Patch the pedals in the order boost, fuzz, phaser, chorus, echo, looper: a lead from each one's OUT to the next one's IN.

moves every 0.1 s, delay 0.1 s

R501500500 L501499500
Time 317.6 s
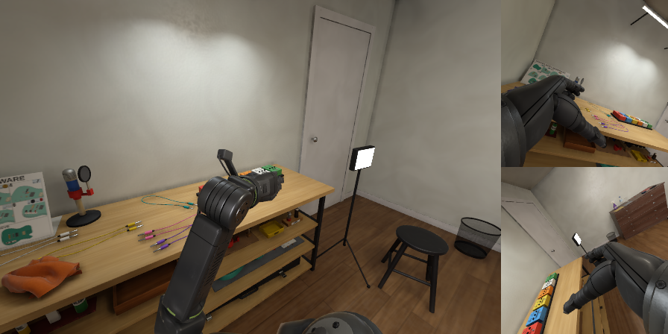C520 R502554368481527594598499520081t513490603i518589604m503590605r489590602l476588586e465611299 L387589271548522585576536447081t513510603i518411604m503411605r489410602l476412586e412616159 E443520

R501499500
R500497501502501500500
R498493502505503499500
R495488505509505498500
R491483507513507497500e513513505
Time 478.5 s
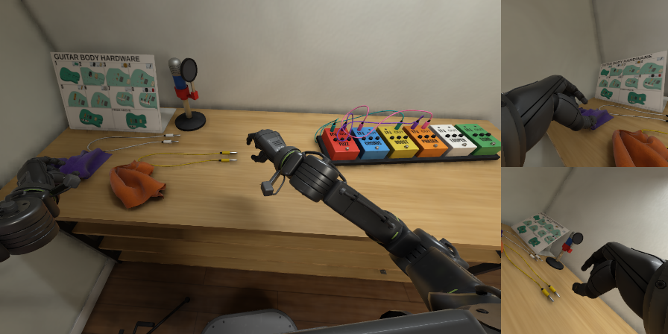C548 R499594342459576550469437571015t513520604i513559605m505536562r492534555l482533550e587609277 L388593327493567574571555457015t513480605i513441605m506463562r492466555l482467550e367556224 E494549

hold
hold
hold
hold
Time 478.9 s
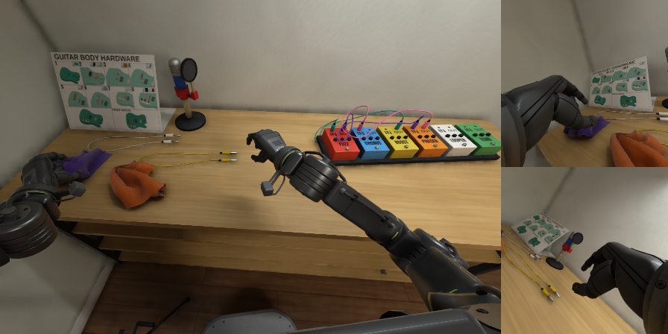C548 R499594342459576550469437571015t513520604i513559605m505536562r492534555l482533550e587609277 L390592328494566575563561451015t513480605i513441605m506463562r492466555l482467550e368556224 E494549

hold
hold
L502498500
hold
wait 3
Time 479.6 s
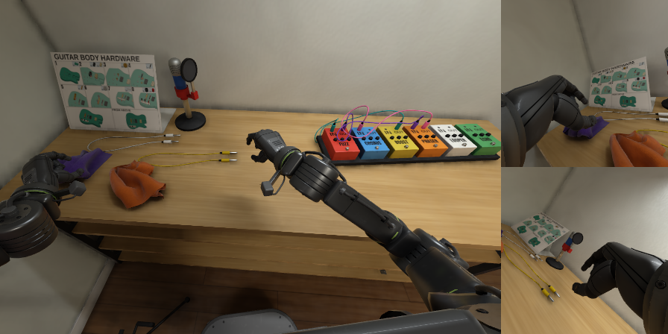C548 R499594342459576550469437571015t513520604i513559605m505536562r492534555l482533550e587609277 L390592328494566575563561452015t513480605i513441605m506463562r492466555l482467550e367556224 E494549

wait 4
Le501502501
hold
Le501501501
Le501501501
Le501500501
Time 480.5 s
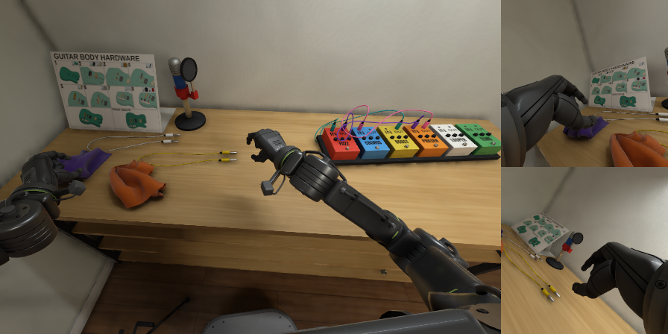C548 R499594342459576550469437571015t513520604i513559605m505536562r492534555l482533550e587609278 L390592328494566575563561452015t513480605i513441605m506463562r492466555l482467550e367556224 E494549

Le501501501
Le501501501
Le501501501
Le501500501
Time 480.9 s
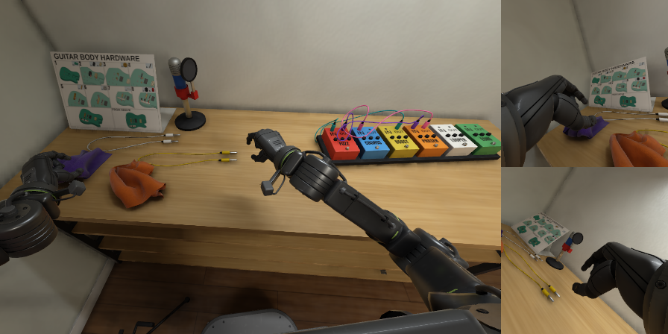C548 R499594342459576550469437571015t513520604i513559605m505536562r492534555l482533550e587609278 L390592328494566575563561452015t513480605i513441605m506463562r492466555l482467550e368556224 E494549

Le501500501
Le501500501
Le501501501
hold
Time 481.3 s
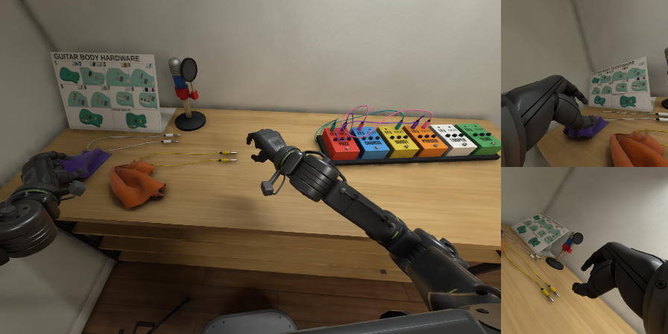C548 R499594342459576550469437571015t513520604i513559605m505536562r492534555l482533550e587609278 L390592328494566575563561452015t513480605i513441605m506463562r492466555l482467550e368556224 E494549

hold
L505498500500504504500
L510496501501508508500
L513494502501512512500
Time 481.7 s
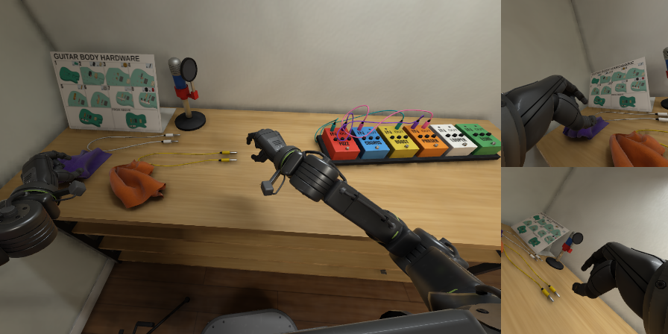C548 R499594342459576550469437571015t513520604i513559605m505536562r492534555l482533550e587609278 L391591329494566575561562450015t513480605i513441605m506463562r492466555l482467550e368556224 E494549

L514494502501513513500
L510495501501510510500
hold
hold
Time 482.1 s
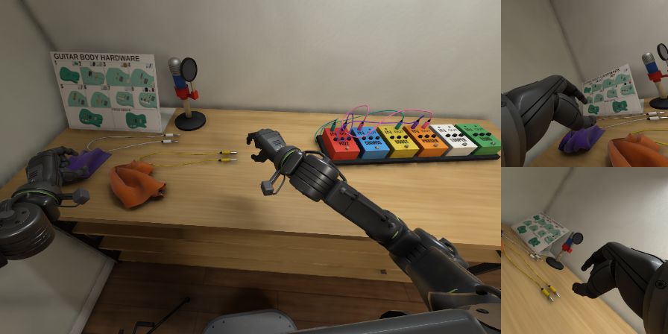C548 R499594342459576550469437571015t513520604i513559605m505536562r492534555l482533550e587609278 L395590330495565576545569444015t513480605i513441605m506463562r492466555l482467550e368556223 E494549

hold
hold
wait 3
Re500500500 Le500505499
hold
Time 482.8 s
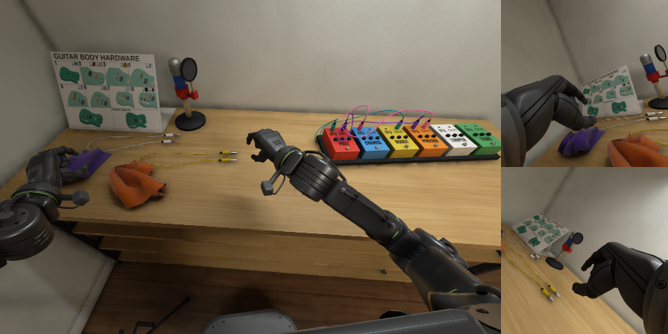C548 R499594342459576550469437571015t513520604i513559605m505536562r492534555l482533550e587609278 L395590330495564576545570444015t513480605i513441605m506463562r492466555l482467550e368556222 E494549

hold
Re501500500 Le500506499
hold
Le501508498
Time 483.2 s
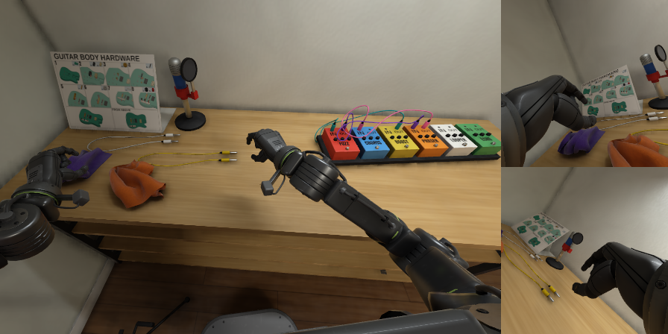C548 R499594342459576550469437571015t513520604i513559605m505536562r492534555l482533550e587609278 L395590329495564576545570444015t513480605i513441605m506463562r492466555l482467550e368558222 E494549

hold
Re499502501 Le501510497
hold
hold
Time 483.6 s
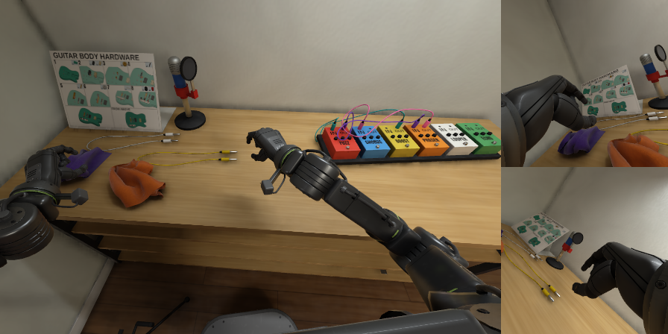C548 R499593342459576550469437571015t513520604i513559605m505536562r492534555l482533550e587609278 L395589329495564576545570444015t513480605i513441605m506463562r492466555l482467550e368560221 E494549

hold
hold
hold
L505497500500504505500
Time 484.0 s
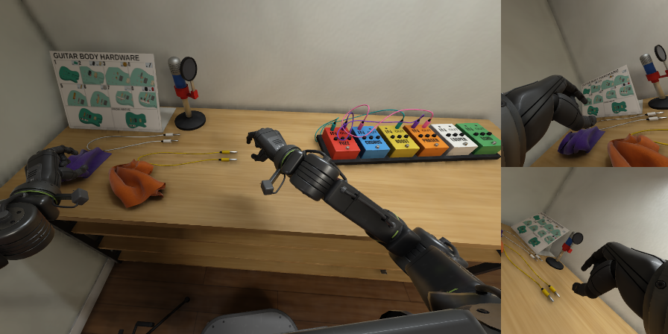C548 R499593342459576550469437571015t513520604i513559605m505536562r492534555l482533550e587609278 L395589330495564576545570444015t513480605i513441605m506463562r492466555l482467550e368560220 E494549

L510496501500509509500
L513494502501513513500
L514494502501514514500e500497498
L510495502501510511500
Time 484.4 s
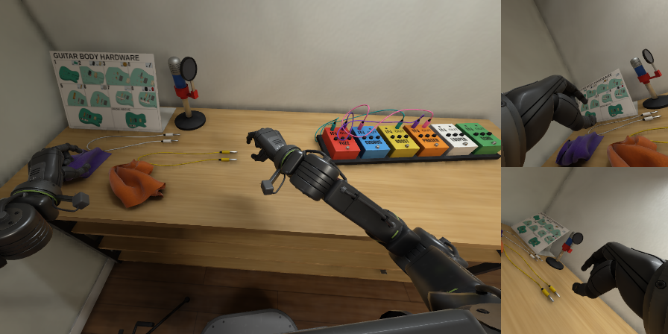C548 R499593342459576550469437571015t513520604i513559605m505536562r492534555l482533550e587609278 L397588330496564577532574441015t513480605i513441605m506463562r492466555l482467550e368561220 E494549

hold
hold
L501499499
hold
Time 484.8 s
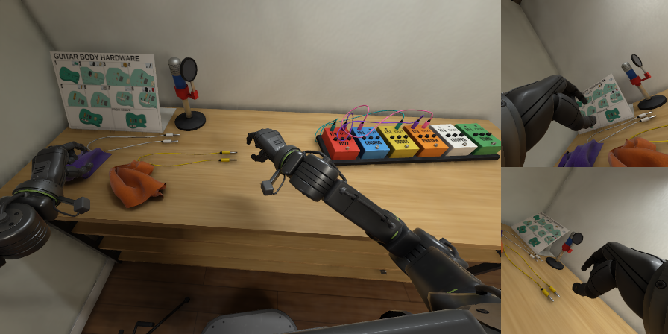C548 R499594342459576550469437571015t513520604i513559605m505536562r492534555l482533550e587609278 L399588331497563578522576439015t513480605i513441605m506463562r492466555l482467550e368560220 E494549

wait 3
Le501505498
hold
hold
L501499499500501500500
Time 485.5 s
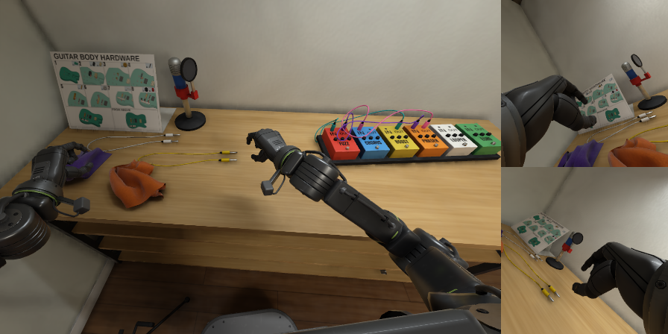C548 R499594342459576550469437571015t513520604i513559605m505536562r492534555l482533550e587609278 L399588331497563578522576439015t513480605i513441605m506463562r492466555l482467550e368562219 E494549

hold
hold
hold
R495499513495502499500
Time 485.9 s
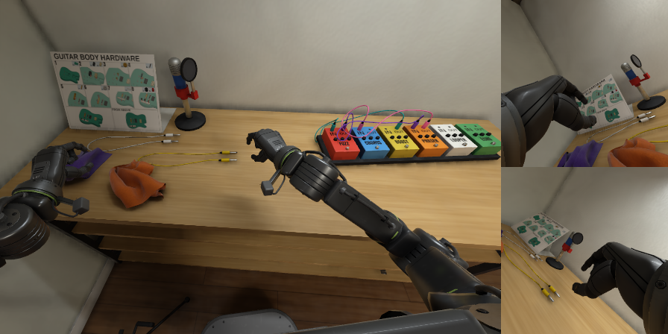C548 R499594342459576550469437571015t513520604i513559605m505536562r492534555l482533550e587609278 L399588331498563578522576439015t513480605i513441605m506463562r492466555l482467550e368562219 E494549

R489499527490503499500
R483500541485505498500
R481503546481506497500
R481508547479507496500
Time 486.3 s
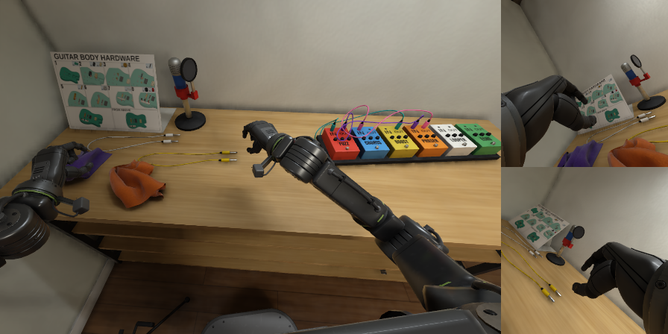C548 R495594351462582542470446579015t513520604i513559605m505536562r492534555l482533550e581608284 L399588331497563578522576439015t513480605i513441605m506463562r492466555l482467550e368562219 E494549

R482513545479508496500
R483520541480509496500
R484527537481511494500
R486534532483513492500
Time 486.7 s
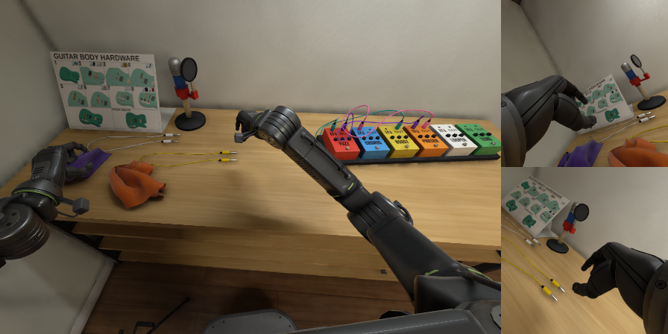C548 R489600365469592524476468592015t513520604i513559605m505536562r492534555l482533550e567602296 L399588331498563578522576439015t513480605i513441605m506463562r492466555l482467550e368562218 E494549

R487540527485515491500e465484517
R490544521487516490500e472481516
R493546516488516490500e477478516
R496544511491513491500e482480513
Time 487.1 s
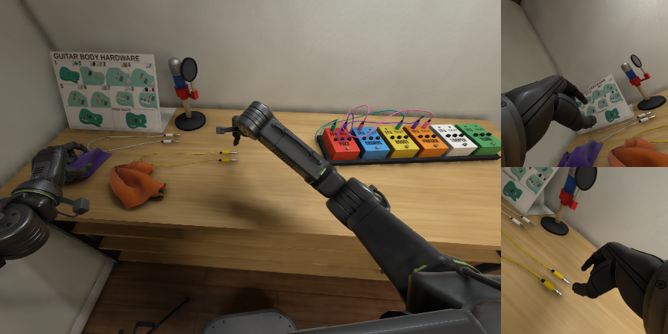C548 R485614374481598511489487599015t513520604i513559605m505536562r492534555l482533550e555597302 L399588331498563578522576439015t513480605i513441605m506463562r492466555l482467550e369562218 E494549

R498540508493510494500e488483510
R500531505e494489507
R501523502e497494504
R501514500500501499500
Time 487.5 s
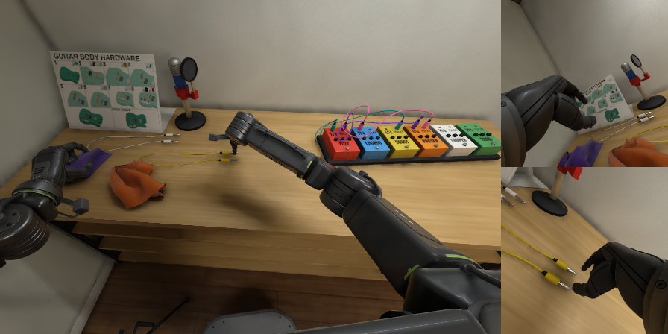C549 R484627377489599505500495600015t513520604i513559605m505536562r492534555l482533550e551591306 L399588331498563578522576439015t513480605i513441605m506463562r492466555l482467550e369562218 E494549

R501507500
R501503499
hold
hold
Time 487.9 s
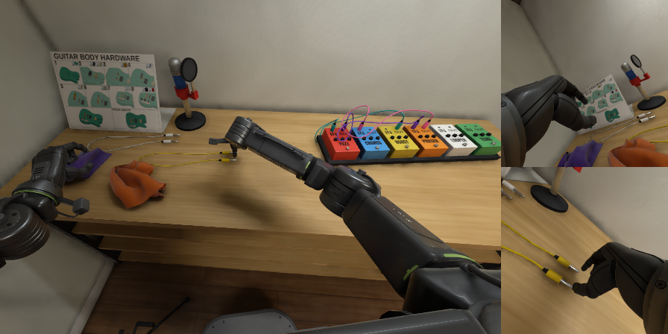C548 R484630377490599505500495600015t513520604i513559605m505536562r492534555l482533550e551591306 L399588331498563578522576439015t513480605i513441605m506463562r492466555l482467550e369562218 E494549

hold
R491503497
R482507495
R475512493
R475514493
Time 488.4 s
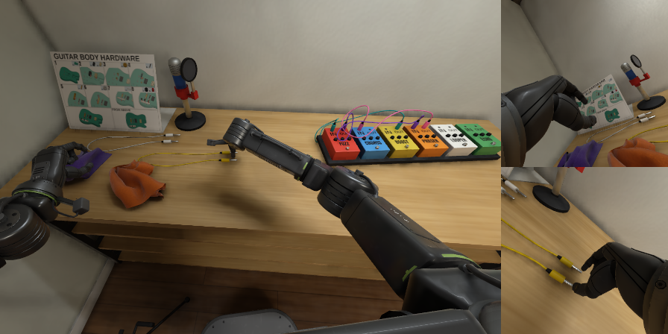C548 R481631376490599505500495600015t513520604i513559605m505536562r492534555l482533550e546592306 L399588331498563578522576439015t513480605i513441605m506463562r492466555l482467550e368562218 E494549

R481516494
R489515496
R495513497
R499510498
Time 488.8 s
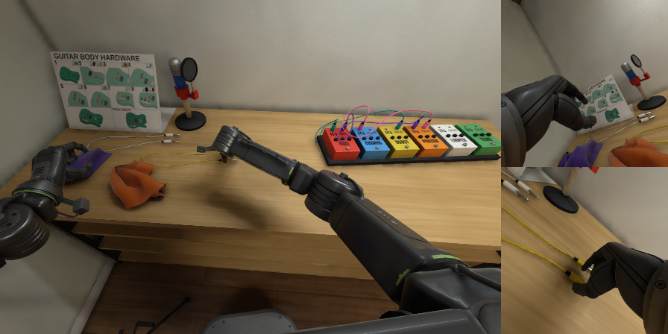C548 R475636375490599505500495600015t513520604i513559605m505536562r492534555l482533550e542593305 L399588331498563578522576439015t513480605i513441605m506463562r492466555l482467550e369562218 E494549

R500507499
hold
R501501499
R501500499
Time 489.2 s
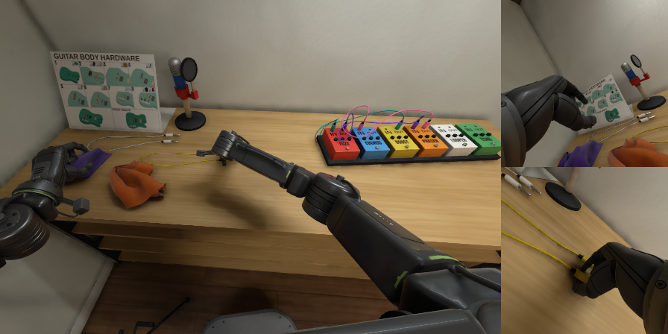C548 R474639375490599505500495600015t513520604i513559605m505536562r492534555l482533550e541594304 L399588331498563578522576439015t513480605i513441605m506463562r492466555l482467550e369562218 E494549

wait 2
Rt500504500i500496500
R502499499
Ri500496500
Rt500504500i500496500
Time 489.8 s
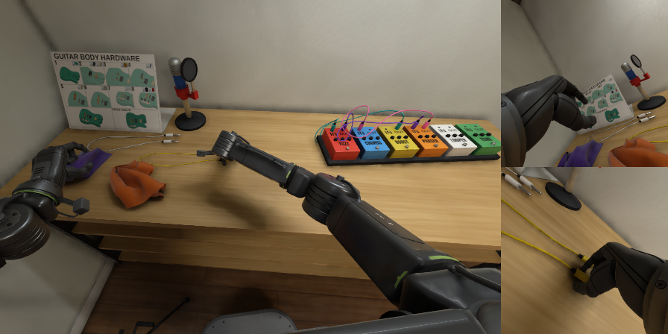C548 R474639375490599505500495600011t513523604i513556605m505536562r492534555l482533550e541594304 L399588331498563578522576439015t513480605i513441605m506463562r492466555l482467550e369562219 E494549

Ri500496500
Rt500503500i500496500
Rt499503500i500495500
R501498499500499500500t499504500i500495500
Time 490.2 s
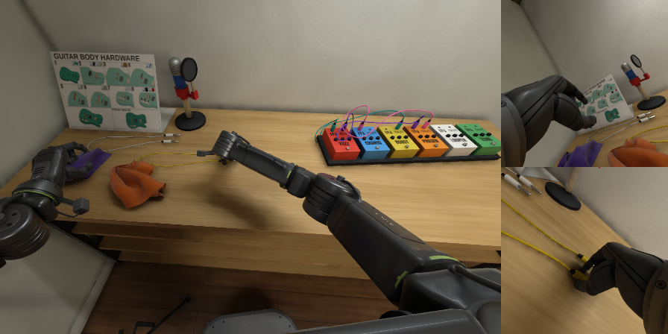C548 R474639374490599505500495600005t513526604i513551605m505536562r492534555l482533550e541594304 L399588331498563578522576439015t513480605i513441605m506463562r492466555l482467550e369562218 E494549

R502491499500497500500t500504500i501495500
R504483498500493501500t501503499i501496499
R507481496500487501500t501507498i501492497m500500498r500500498l500500498
R509483494500481501500t502511496i502488495m500500497e525494506
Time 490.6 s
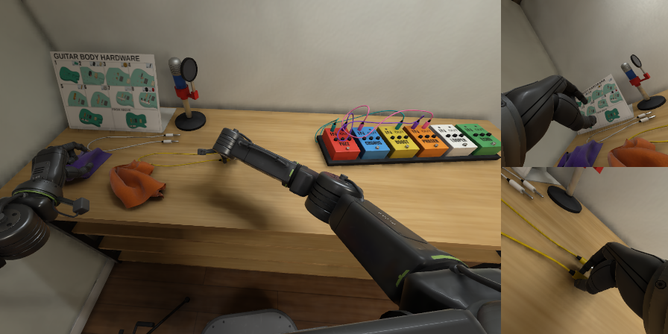C548 R475635374489599504493495600003t513527604i513549606m505536562r492534555l482533550e544593305 L400588331498563578522576439015t513480605i513441605m506463562r492466555l482467550e369562218 E494549

R511488493500478501500i502489496r500500497l501500498
R512492492500476501500t501513496i502489496m500500497l501501498
R513496491500475501500m500500497r500500498
R514498491500475501500r500500498l500500498
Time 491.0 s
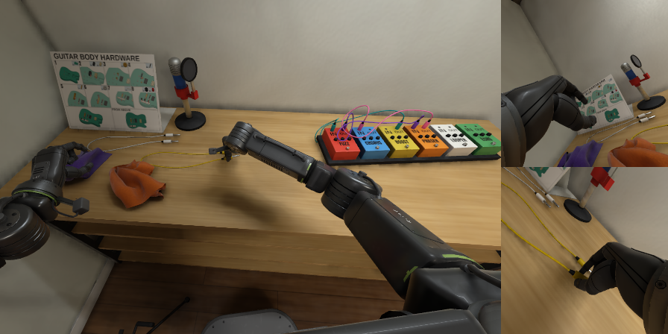C548 R478632372488599502471495596003t513527604i514549605m505536558r492534552l483533547e551592305 L399588331498563578522576439015t513480605i513441605m506463562r492466555l482467550e369562218 E494549

R514500491499475500500
R514502491499476500500m500500497r500500498l500500498
R512504492499476501500
R511507493500476501500r500500498l500501498
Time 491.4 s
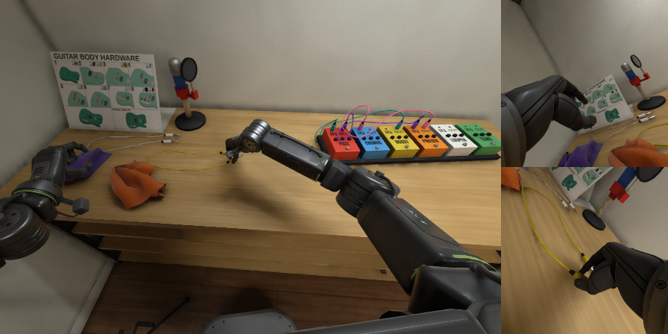C548 R482633369488599497445495584002t513527604i514549605m506536556r492533550l482533545e560591305 L399588331498563578522576439015t513480605i513441605m506463562r492466555l482467550e368562218 E494549

R509510494500480501500
R507512495500485501500m500501499r500501498
R504513497500491501500
R503512498501496499500
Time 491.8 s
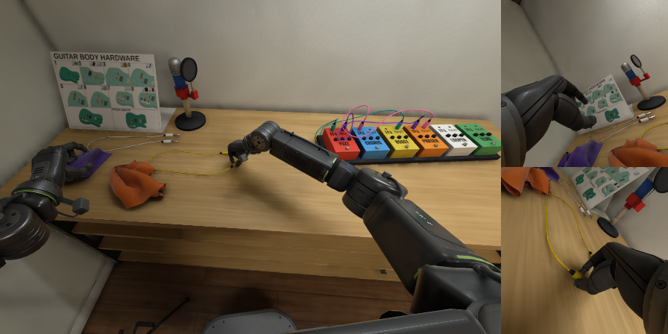C548 R485637367487599494428495569003t513527604i514549605m506537554r492534548l482534544e563592304 L399588331498563578522576439015t513480605i513441605m506463562r492466555l482467550e368562218 E494549

R501508498504499496500
R500504497509500491500t502513496m500500499r499501499l500501499
R499501497513501487500
R498500497516501485500
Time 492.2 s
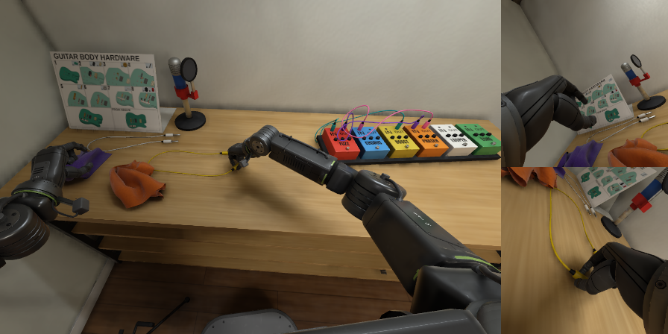C549 R485639367493600500427495568003t513528604i514549605m506537553r492535547l482535543e563592304 L399588331498563578522576439015t513480605i513441605m506463562r492466555l482467550e368562218 E494549

R498500496517501484500e495497503
R498500496518501484500
R498501497518501483500
R498501497518501483500
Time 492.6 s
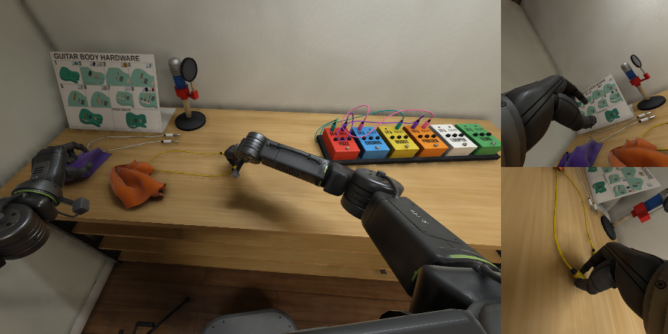C548 R485639367514597521427496568003t513528604i514549605m506537553r491535547l482535543e561592305 L399588331498563578522576439015t513480605i513441605m506463562r492466555l482467550e368562218 E494549

R498502497518501483500
R499502497518502483500
R499502497518502484500
R499502497518501484500
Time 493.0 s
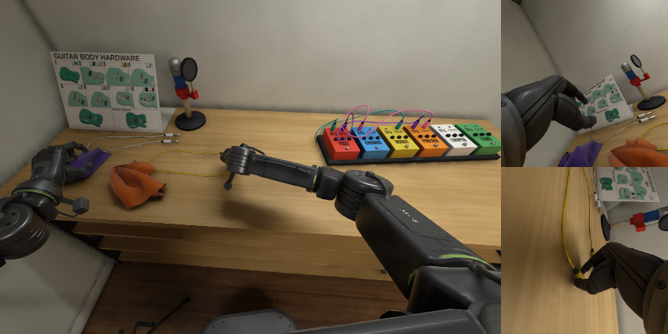C548 R484639367530588538427496568003t513528604i514549605m506537553r491535547l482535543e558592305 L399588331498563578522576439015t513480604i513441605m506463562r492466555l482467550e368562219 E494549

R499502497516501485500
R499502498514501487500
R499501498509501491500
hold
